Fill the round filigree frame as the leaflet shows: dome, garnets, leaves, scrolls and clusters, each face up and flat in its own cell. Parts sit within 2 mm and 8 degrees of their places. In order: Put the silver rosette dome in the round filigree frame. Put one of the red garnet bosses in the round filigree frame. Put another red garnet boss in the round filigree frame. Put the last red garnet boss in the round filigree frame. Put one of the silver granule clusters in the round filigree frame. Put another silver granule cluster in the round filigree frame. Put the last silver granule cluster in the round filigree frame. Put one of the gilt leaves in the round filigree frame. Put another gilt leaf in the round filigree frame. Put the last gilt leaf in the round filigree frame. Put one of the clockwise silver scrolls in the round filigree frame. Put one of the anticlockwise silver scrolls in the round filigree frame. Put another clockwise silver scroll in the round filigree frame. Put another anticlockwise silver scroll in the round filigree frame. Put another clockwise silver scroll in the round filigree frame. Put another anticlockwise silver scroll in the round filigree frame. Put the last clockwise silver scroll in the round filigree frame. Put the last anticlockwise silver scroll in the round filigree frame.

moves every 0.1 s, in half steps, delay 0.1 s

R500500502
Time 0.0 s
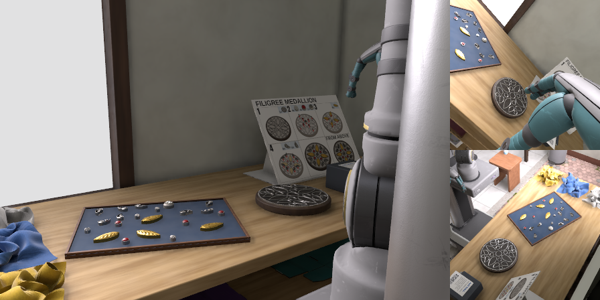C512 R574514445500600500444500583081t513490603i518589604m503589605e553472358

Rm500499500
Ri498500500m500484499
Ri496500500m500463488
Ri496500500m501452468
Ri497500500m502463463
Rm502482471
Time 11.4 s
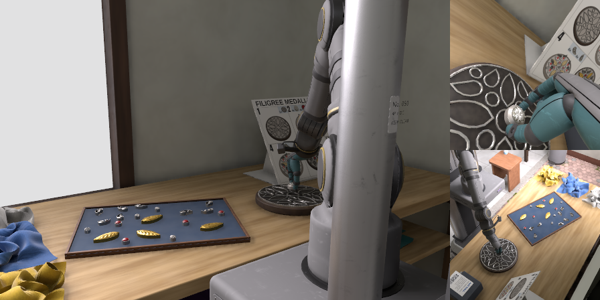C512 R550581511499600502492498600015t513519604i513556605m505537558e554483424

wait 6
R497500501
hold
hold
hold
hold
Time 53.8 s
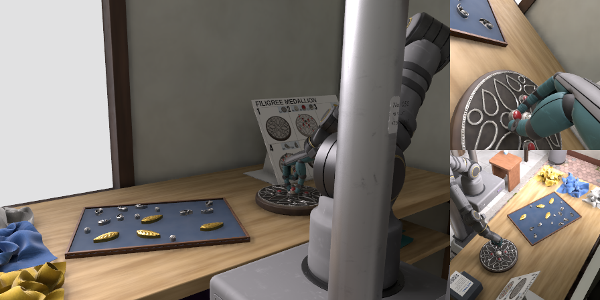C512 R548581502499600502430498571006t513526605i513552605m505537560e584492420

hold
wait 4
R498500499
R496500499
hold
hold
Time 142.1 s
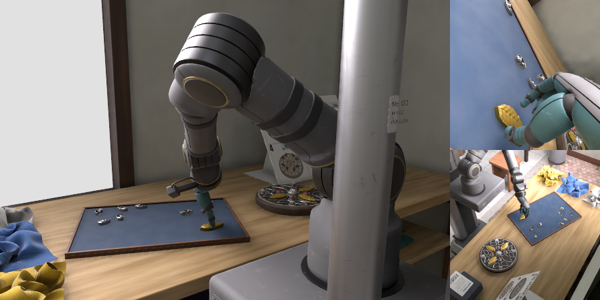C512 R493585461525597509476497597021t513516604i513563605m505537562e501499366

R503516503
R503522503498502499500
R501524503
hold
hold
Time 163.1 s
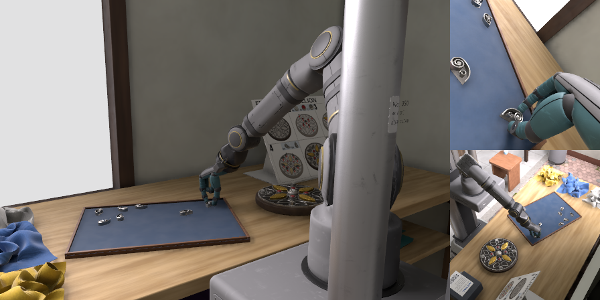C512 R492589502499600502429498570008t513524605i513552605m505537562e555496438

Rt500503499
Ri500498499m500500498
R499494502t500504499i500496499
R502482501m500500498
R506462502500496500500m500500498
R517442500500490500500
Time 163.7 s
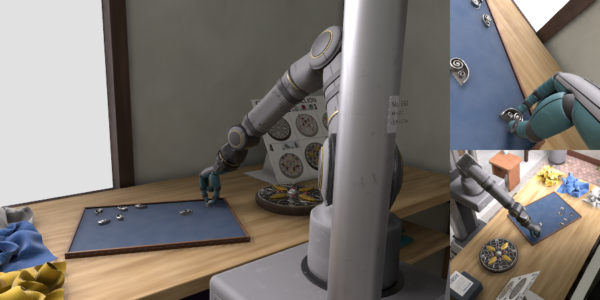C512 R492588502498600502429498570007t513525604i513551606m505537560e555495438

R547436501500482500500
R581436502500476500500
R615454503500472500500
R638470506499470502500e642554473
R649486506499470502500e639568470
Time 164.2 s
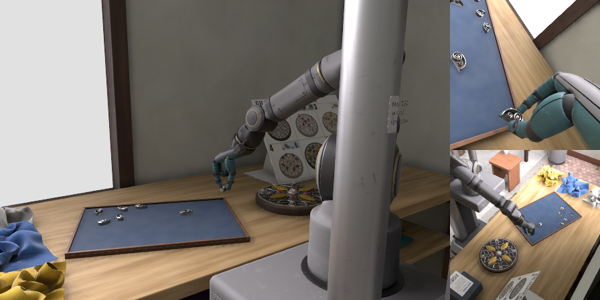C512 R504577502499600502421498561007t513525605i513551606m506537559e569496434

R655494506499470502500
R657496507500468500500
R657498505500468500500
R656500504500468500500
R654500503500470500500
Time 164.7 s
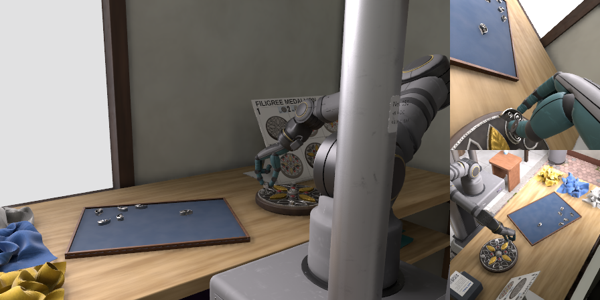C512 R532576503498600502410498544007t513525605i513551606m506537559e593508428

R649504504500470500500
R640508505498472499500
R617520504498476499500
R588528501498480499500
R554532500
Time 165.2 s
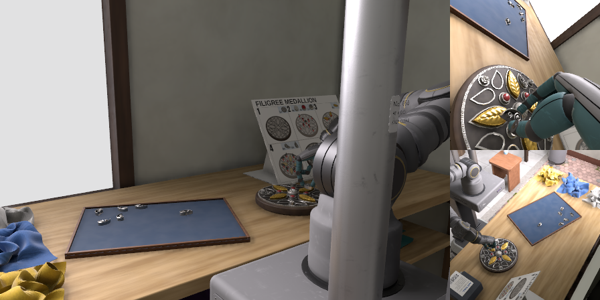C512 R559577504497600501404497527007t513525605i513551606m506537559e601519424

R528528500
R510518502
hold
hold
hold
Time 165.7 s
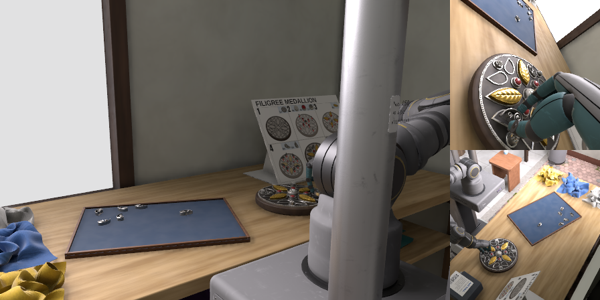C512 R564582504498600501403497523007t513525605i513551606m506537559e602522424

hold
R498502499500496500500
R497504501498494499500
R497510501497490501500
R497514503497490501500
R497516501497492501500
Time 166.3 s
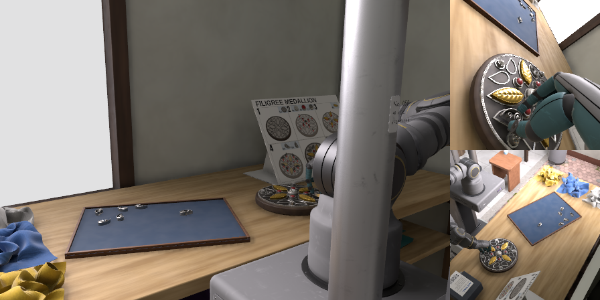C512 R564583504498600500402498520007t513525605i513551606m506537559e602523425

R497516501
Re500514504
R497506501500498500500
hold
hold
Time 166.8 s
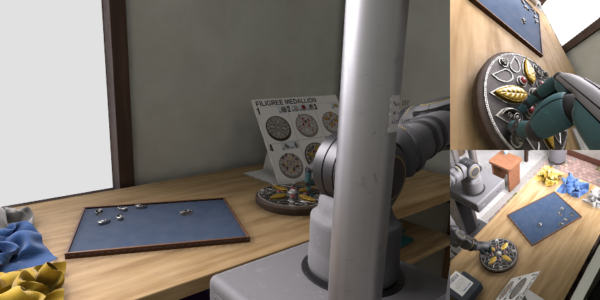C512 R564585504497600499401497517007t513525605i513551606m506537559e601526427

hold
Rt500503499i500497499
Rt500501500i500499500
Rt500499500i500501500
Rt500499500i500502500
Rt500498500i500502500
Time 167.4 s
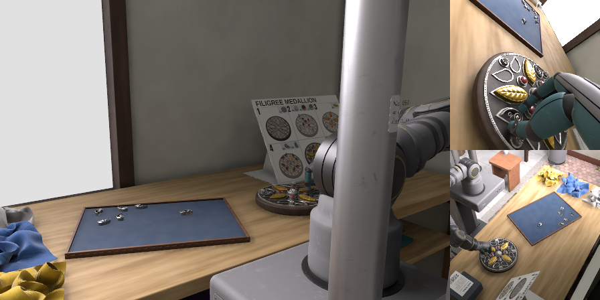C512 R564585504497600499401497517008t512524605i513551606m506537559e601526427

Rt500497500i500503500
Rt500495500i499505500
Rt500495500
Rt500495500
Rt500496500i500501500
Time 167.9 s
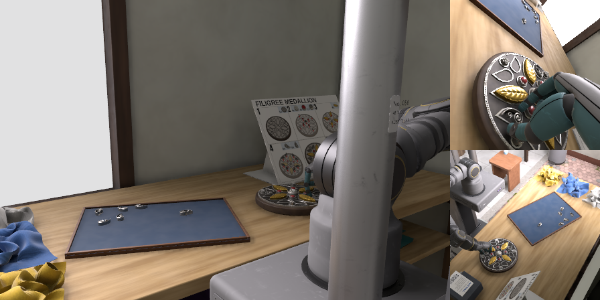C512 R564585504497600499401497517013t512521604i512556606m506537559e601526427

hold
R500492500
R498482499
R488466497500504500500t501500500i500501500
R473454493503510499500t500503500m500500502
R442454488504516500500t500504500
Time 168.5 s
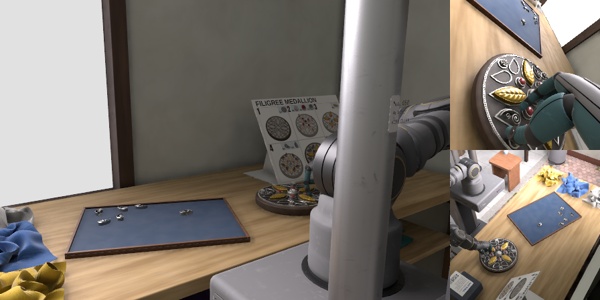C512 R563583504497600499401497517018t512517604i513557606m506537559e601525427

R411460480505520498500
R384474473504524500500t500502500m500500502
R368486469505526498500i500499500
R361496466507528499500e474438494
R357500464507528499500
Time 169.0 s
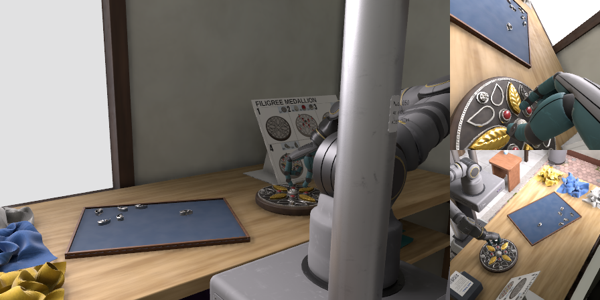C512 R548576501499600502404498529014t513521604i513558606m506537562e600515423

R357500464507528499500
R357500464506528500500
R356500466507528499500
R356500466505528498500
R356500466505528498500
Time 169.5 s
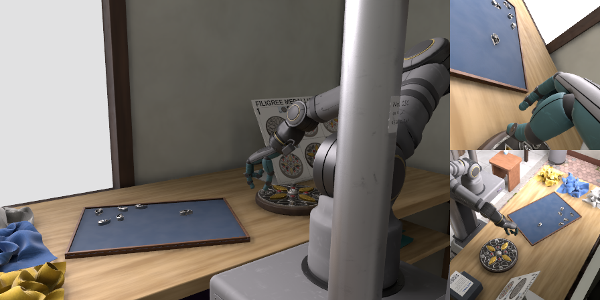C512 R521576494501600506411498546014t513521604i513558606m506537562e589500425

R359500465505528498500
R364498467505526498500
R372496470507526499500
R379498473507524499500
R387504476507524499500
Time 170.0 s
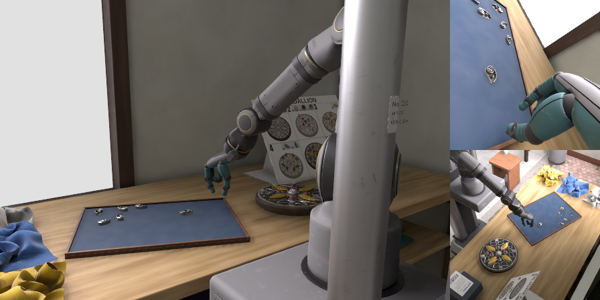C512 R495577488505600508421499561014t513521604i513558606m506537562e558484425

R397514478505522498500
R421530483505518498500
R444538488505514498500
R470538494
R486528499
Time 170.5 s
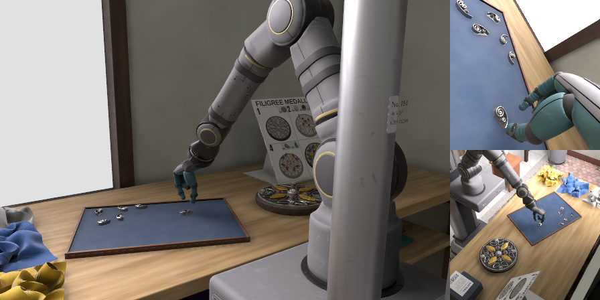C512 R477581484508599510430498571014t513521604i513558606m506537562e531482418

R496516500503502499500
hold
hold
hold
hold
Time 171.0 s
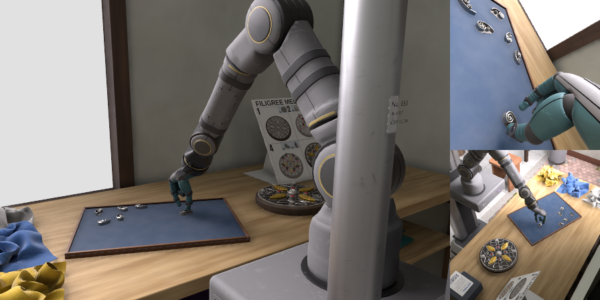C512 R475585484508599511431498573014t513521604i513558606m506537562e524484415

hold
hold
R499508502500502500500
R499516502500504500500
R499522502500506500500
R501522503500506500500
